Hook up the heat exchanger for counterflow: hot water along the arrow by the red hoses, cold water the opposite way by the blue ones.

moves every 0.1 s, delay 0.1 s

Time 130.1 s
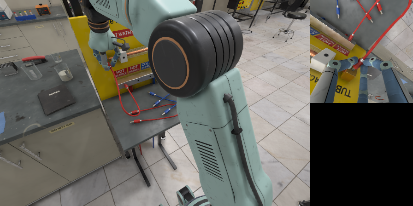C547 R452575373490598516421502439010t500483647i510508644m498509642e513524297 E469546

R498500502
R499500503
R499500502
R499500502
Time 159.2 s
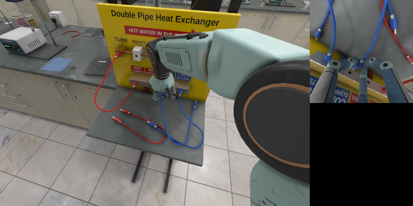C549 R509612361505598521401502515009t500483646i508508643m496509642e537526271 E514549

R502501510
R502500506
R502499505
R501500505
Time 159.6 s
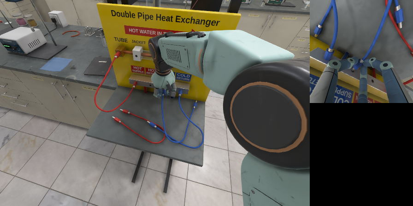C549 R509612364505598519401502516009t500483646i508508643m496509642e537528274 E514549

R501500507t500521489i483487488m512486489
R502500507501500500500t500524487i480486485m515484487
Rt500526485i478484482m517483484
hold
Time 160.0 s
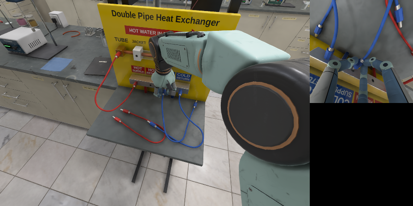C549 R510612365505598519401502516009t500484646i509508643m497509642e537529275 E514549

Ri477484482
R501501505
R500500502
R499500499
R499500499
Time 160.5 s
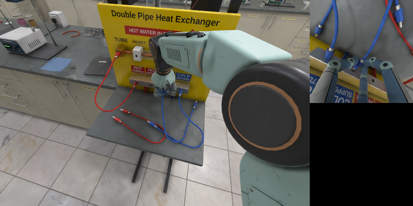C549 R509612364505598520401502516009t500484646i508508643m497509642e537528273 E514549

hold
Rt500521489i484488488m511486490
Rt500519491i486489490m509487492
hold
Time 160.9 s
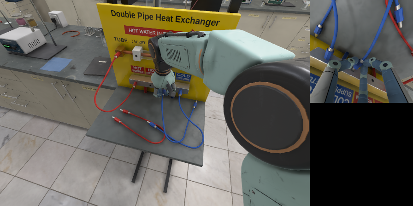C549 R509612364505598520401502516009t500484646i508508643m497509642e537528273 E514549

hold
R500500501
R501499503
R501500505
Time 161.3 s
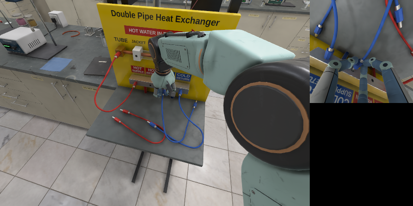C549 R509612364505598520401502516009t500483647i508508643m497509642e537528273 E514549

R501500505
hold
Rt500523488i482487487m513485489
Rt500525486i479485484m515484486
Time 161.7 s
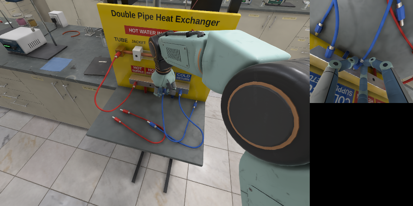C549 R509612365505598520401502516009t500483647i509508644m497509642e537529274 E514549

Rt500527484i477484481m518482483
hold
R500501504t500535476i469479469m526477471
R501501507t500538472i466477464m529476466
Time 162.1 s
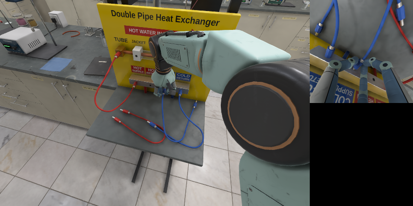C549 R509612366505598520401502516009t500484647i508508643m498509642e537529275 E514549

R502500510
R502500511i466477464m528475466
R501500510
R501500513t500538472
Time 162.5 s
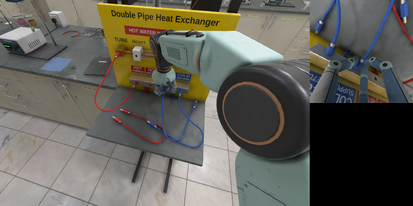C549 R510612368505598519401502516009t500484647i509507643m499509642e536530277 E514549

R502501515
R502501516i465478463
R502500515
R502501515
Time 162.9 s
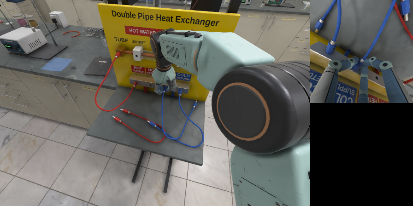C549 R510612370506598518401503517009t500484647i509507643m500509641e536533280 E514549

hold
hold
R501500511
R501500507
R500500502
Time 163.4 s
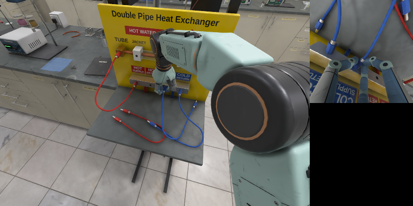C549 R510612370506598519402502517009t500484647i510507644m500509641e536532279 E514549

R499500497
R499500497
hold
hold
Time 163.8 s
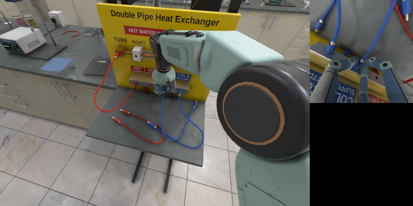C549 R510612368505598520401502517008t500484647i508507643m499509642e536530276 E514549

R500501500t500534476i468479469m526480471
R500500501t500518489i484488487m511489489
R500500500t500497498i506501500m489503502
R499499497t500489500i515506503m480508505
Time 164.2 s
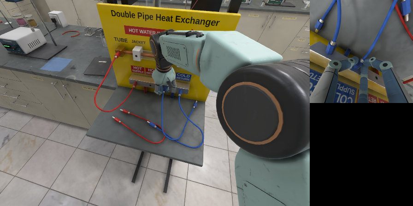C549 R510612368505598520401502516010t500483646i509508643m497510641e536530276 E514549

R496494486t500488500i517507503
R492488475500498500500t500490501i516506504m481506505
R485484471500488500500t500497501i506502502m489499502
R479485472500477500500t500501500i500500501m495497500
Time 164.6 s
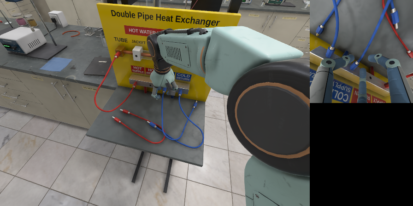C549 R506608359504598521400502509042t500471647i526514647m477516647e537524269 E514549

R475494479500468500500i498499499m500498499
R473505487500464500500t500501500
R472510490500461500500m501500500
R473511490500461500500
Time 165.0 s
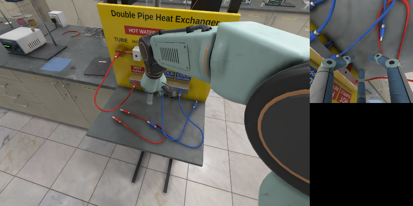C549 R496607353495598520407502465039t500473647i524513646m476514646e537522265 E514549

R473510489500461500500
R472510490500461500500
R473511491501461500500
R475513491501464500500
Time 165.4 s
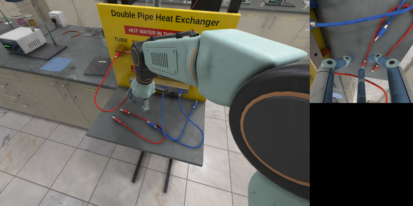C549 R482613347484598513448503414039t500473647i524513646m476514647e533524267 E514549

R483515494500476500500
R491516497500487501500
R496512499500494501500
R499507499500497500500
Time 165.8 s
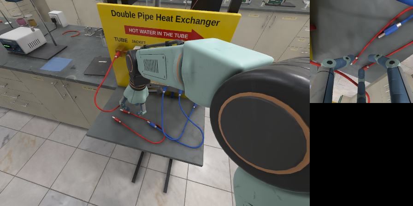C549 R477619345481598509471503404039t500473647i524513646m476514647e531526270 E514549

R499503500
hold
hold
hold
R499506500
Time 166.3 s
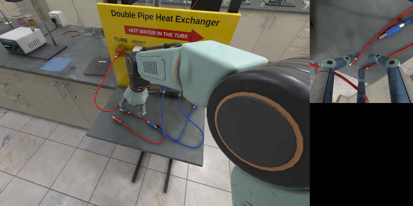C549 R477620345481598508472503404039t500473647i524513646m476514647e531527270 E514549

R498513501
R496518502
R493519502
R487515505
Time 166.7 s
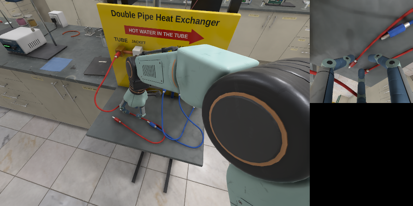C549 R476625346481598508472503404039t500473647i524513646m476514647e529529273 E514549

R483509507
R482505507
R485504506
R490504505
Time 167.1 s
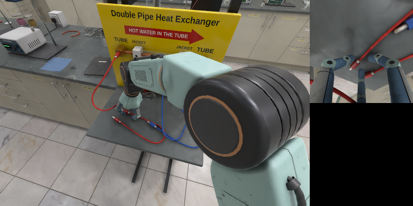C549 R469629348481598508472503404039t500473647i524513646m477514647e524534276 E514549

R494505503
hold
Ri500501501
hold
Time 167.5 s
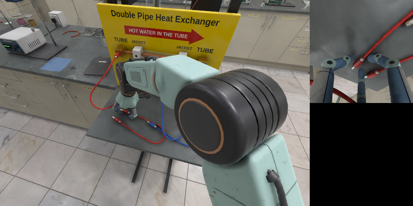C549 R466630350481598508472503404038t500473647i523513646m477514647e523536277 E514549

Ri501502502
Rt500505500i498499502m504497500
R499503500i497499501
R499504500t500505500i497498501m504497500
R499505500t500505500i497498501m504497500
R499506500t500505500i497499501m504498500
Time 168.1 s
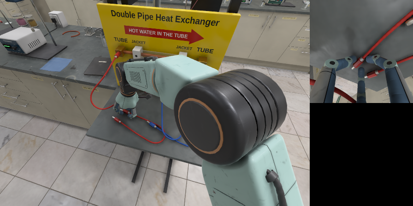C549 R466631350481598509472503404026t500479647i517510645m481511647e523536277 E514549

R499507500t500505500i498499501m505498500
R500507501t500501500i503502502m505498500
R500507501i504502502m505497500
R499508500t500506498i498498500m506496497
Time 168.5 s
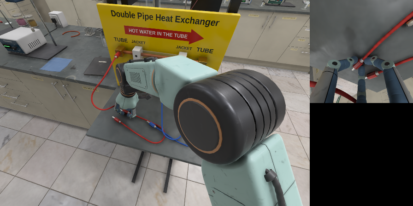C549 R466631350481598509472503404019t500481647i513509644m485510647e522536278 E514549

Rt500516493i487491493m517489489
Rt500524487i477485485m526484480
Rt500526485i476484481m526482478
Ri479485483m520483482
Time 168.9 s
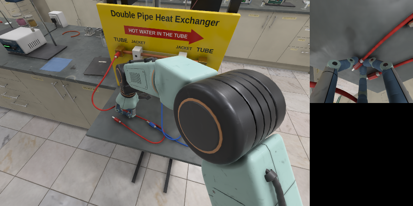C549 R466631350481598510472504404009t500483646i508507643m496509642e522536277 E514549

hold
Rm518483484
R500505499
R505501500
R513495501498502500500
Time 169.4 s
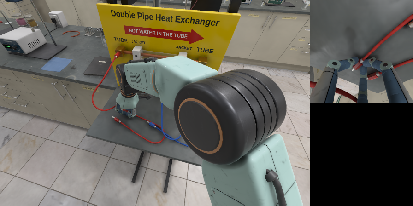C549 R467631350481598510472504404009t500483646i508508643m496509642e523536277 E514549

R525491502499508501500
R533489504500516501500t500520490i485488489m513486489
R531489504500524500500t500518491i488490491m511487491
R524491505499531500500
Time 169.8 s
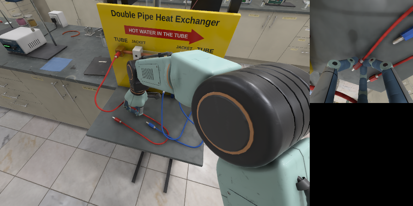C549 R479627352482598513451503413009t500483646i508507643m496509642e529531274 E514549

R518492505499534500500t500521489i484488488m514486488
R515491505500535500500t500523487i482486486m516484486
R512490506500535500500t500526485i479485483m519483483
R510488507500535500500
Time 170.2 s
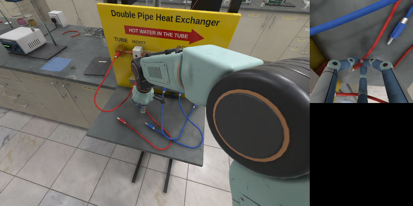C549 R486623354491598520414502449009t500483646i508507643m496509642e531528272 E514549

R507486510500535500500
R505483512501534500500
R503483513501530500500
R502484512500525500500t500520489i485488489m513486489
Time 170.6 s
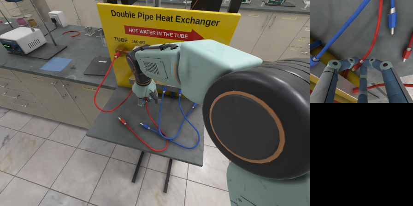C549 R489616359501597523400502496009t500483646i508507643m496509642e530529272 E514549

R501488509500518500500t500518491i487490491m511487491
R500492506500513500500
R500495503500507500500
hold
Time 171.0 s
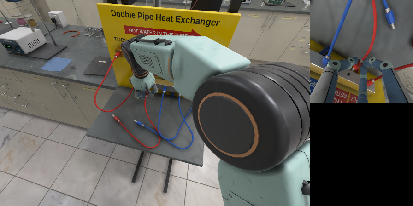C549 R489612362506597523401502516009t500483646i508507643m496509642e528531274 E514549

hold
hold
R502500508
R503499515
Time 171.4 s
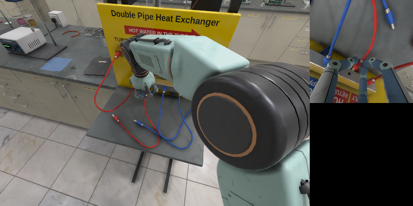C549 R490612364506597523401502517009t500483646i508507643m496509642e528532275 E514549

R503500514499500501500
R502500510
R501499507500500500500
R501499505
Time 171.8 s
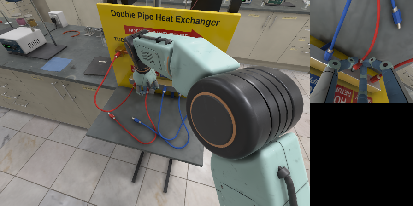C549 R491612368506597522401502517009t500483646i508507643m496509642e527536279 E514549

R502500505
R502500505
R501500503
Rt500520489i485489489m512486489
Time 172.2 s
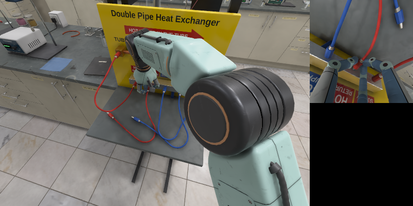C549 R491612370506597522401502517009t500483646i508507643m496509642e527537280 E514549

Rt500523488i482487487m515485487
Rt500525486i480486484m517483484
R501500502t500530481i474483477m523480477
R501500505t500536474i468479467m529477467
R501500508t500537473i467478466m530476466
R502500510m529476466
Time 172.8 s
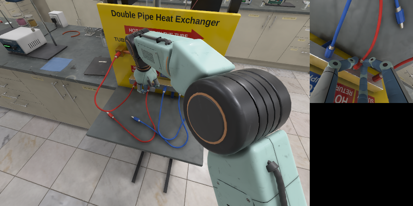C549 R491612371506597522401502517008t500484646i508507642m498509642e526538281 E514549

R502500510
R502499511i467479466
R502500513
R502500515
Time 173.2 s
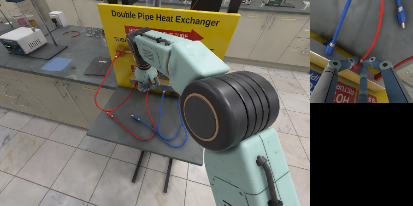C549 R492612374506598521402502517008t500484646i508507643m499509642e526541284 E514549

R502500514
R502500514
R502500514
hold
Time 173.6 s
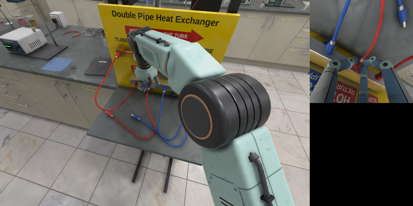C549 R492612375506598520402503518009t500483646i510507643m500509641e525542285 E514549

hold
R502500510
R501500506
R500500501
R500500497
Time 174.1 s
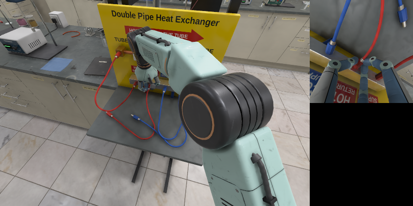C549 R492612374506598521402502518009t500484646i510507643m500509641e526540283 E514549

R500500496
Ri466478465
hold
hold
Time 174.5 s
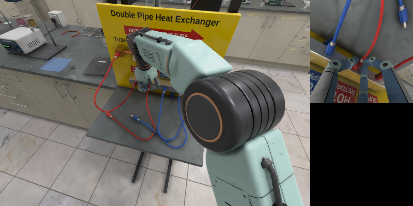C549 R492612373506597522401502517008t500484646i509507643m499509642e526539281 E514549

R500500500t500534476i469480470m526480471
Rt500518489i484489488m510490489
Rt500497498i506502501m488503502
R498499497t500489501i515507504m480508505
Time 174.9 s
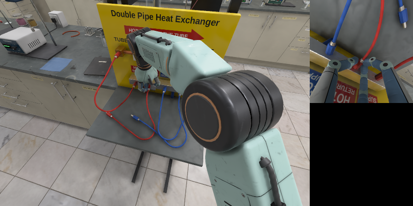C549 R492612373506597522401502517010t500483646i509508643m497510641e526539282 E514549

R496494486t500488501i518507504
R494488476500498500500t500490502m482506505
R491483469500490500500t500497500i505502501m490500502
R489481466499481500500t500501500m496498500
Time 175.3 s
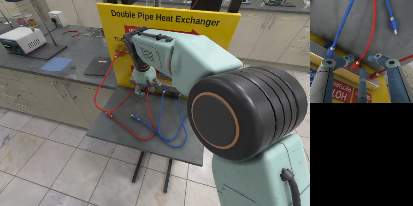C549 R489608364504597523401502510041t500471647i525514647m477516647e528531275 E514549

R490489470498472500500i498500500
R490499475498465500500
R491505478498463499500
R491505478498463499500
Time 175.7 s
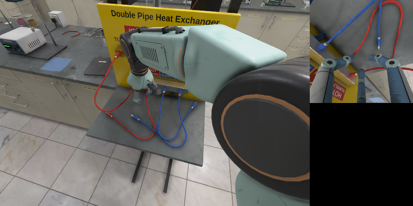C549 R485606352495598520407503463039t500473647i524514647m476514646e532524267 E514549

R490505479499463499500
R491507479499463499500
R491515481499465499500
R492524484499470499500
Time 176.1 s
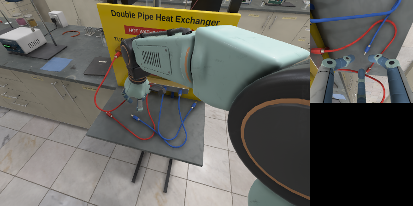C549 R480610343487598513440503420039t500473647i523514647m476514646e533522264 E514549

R495526491499483499500
R499522496499494500500
R500514500
R501509500
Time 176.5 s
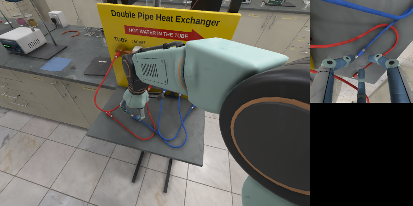C549 R479619340486599510454502411039t500473647i523514647m476514646e532524266 E514549

hold
hold
hold
R500507500500501499500
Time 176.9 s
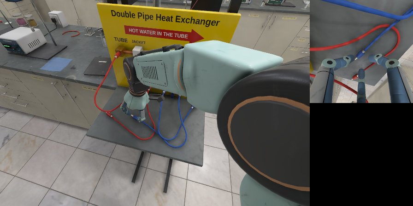C549 R479620340486599510453502412039t500473647i523514647m476514646e532524266 E514549

R501516499499502499500
R500521499499502499500
R500521499
R500518499
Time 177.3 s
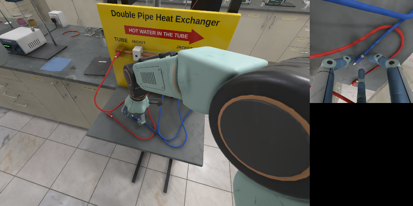C549 R480628340488599509451502413039t500473647i523514647m476514646e530526269 E514549

R501512500
R501506500
hold
Ri502500501
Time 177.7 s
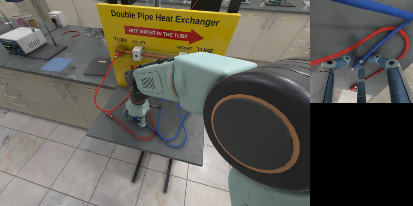C549 R480631339488599509451502413037t500473647i521514645m476514646e529527270 E514549

Ri503500502
R499503501t500505500i499498502m504497500
hold
R498503502t500505500i498498501
R497504503t500505500i498498501m504498500
Rt500505500i497498501m504498500
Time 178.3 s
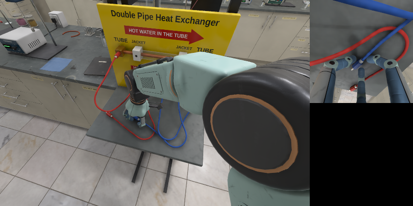C549 R479631340488599509451502413029t500478647i519511646m480511646e529527270 E514549

Rt500505500m504498500
Rt500505500i498499501m504498500
Rt500500499i503501501m504497500
Rt500507497i495497498m507496497
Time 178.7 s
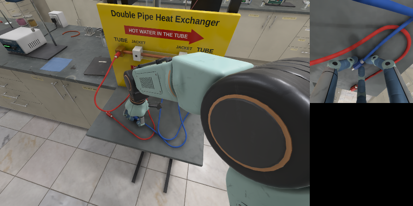C549 R479631340488599509451502413021t500482647i515509645m484510647e529527270 E514549

Rt500517492i483490491m518489489
Rt500525486i473484482m527483479
Rt500526485i474484481m527482479
Ri480485483m521483482
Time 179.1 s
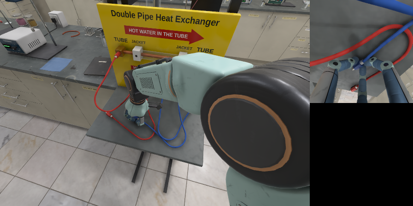C549 R479631340488599509451502413009t500484646i507508642m494509642e529527270 E514549

Ri481485484m519483483
Rm519483484
hold
R499497500e499496501
R500488500e499488501
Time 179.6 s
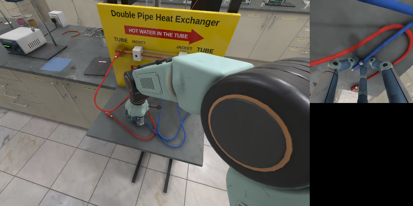C549 R479631340488599509451502413008t500484646i507507642m495509642e529527270 E514549

R500479501t500523487i483487487m516484486e499480500
R501474501t500519490i488490492m511487491e500476499
R500472501e500475499
R500476501e499476500
